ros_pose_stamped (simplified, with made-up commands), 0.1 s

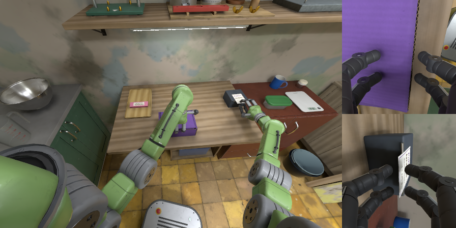R 793 -336 77, 91 31 -27, 26 9 96, 16, tips 18 -16 147, 18 16 146, -18 16 146, -18 -16 146. L 522 58 94, 11 3 -99, -95 -28 -12, 51, tips 18 34 146, 18 -34 146, -18 -34 146, -18 32 146. Base. Camera 111 14 692, 62 13 -77, 20 -98 0
right_pose: {position: {x: 0.7928, y: -0.3356, z: 0.0767}, orientation: {x: 0.462, y: 0.650, z: 0.491, w: 0.350}}
right_gripper: {position: 0.0159}
right_thumb: {thumb_x: 0.0182, thumb_y: -0.0159, thumb_z: 0.1466}
right_index: {index_x: 0.0184, index_y: 0.0160, index_z: 0.1463}
right_middle: {middle_x: -0.0184, middle_y: 0.0155, middle_z: 0.1463}
right_ring: {ring_x: -0.0184, ring_y: -0.0159, ring_z: 0.1465}
left_pose: {position: {x: 0.5223, y: 0.0576, z: 0.0938}, orientation: {x: -0.799, y: 0.599, z: -0.035, w: 0.047}}
left_gripper: {position: 0.0513}
left_thumb: {thumb_x: 0.0183, thumb_y: 0.0336, thumb_z: 0.1461}
left_index: {index_x: 0.0184, index_y: -0.0337, index_z: 0.1465}
left_middle: {middle_x: -0.0184, middle_y: -0.0336, middle_z: 0.1464}
left_ring: {ring_x: -0.0184, ring_y: 0.0320, ring_z: 0.1460}
base: {forward: 0.0000, left: 0.0000, turn_left: 0.000}

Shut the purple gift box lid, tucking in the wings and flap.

right_pose: {position: {x: 0.8000, y: -0.3331, z: 0.0766}, orientation: {x: 0.462, y: 0.648, z: 0.493, w: 0.351}}
right_thumb: {thumb_x: 0.0182, thumb_y: -0.0157, thumb_z: 0.1470}
right_index: {index_x: 0.0184, index_y: 0.0164, index_z: 0.1462}
right_middle: {middle_x: -0.0184, middle_y: 0.0158, middle_z: 0.1464}
right_ring: {ring_x: -0.0184, ring_y: -0.0157, ring_z: 0.1466}
left_pose: {position: {x: 0.5138, y: 0.0557, z: 0.0881}, orientation: {x: -0.800, y: 0.600, z: -0.005, w: 0.008}}
left_gripper: {position: 0.0570}
left_thumb: {thumb_x: 0.0183, thumb_y: 0.0362, thumb_z: 0.1466}
left_index: {index_x: 0.0184, index_y: -0.0373, index_z: 0.1470}
left_middle: {middle_x: -0.0184, middle_y: -0.0373, middle_z: 0.1470}
left_ring: {ring_x: -0.0184, ring_y: 0.0359, ring_z: 0.1466}
base: {forward: -0.0001, left: -0.0001, turn_left: 0.000}
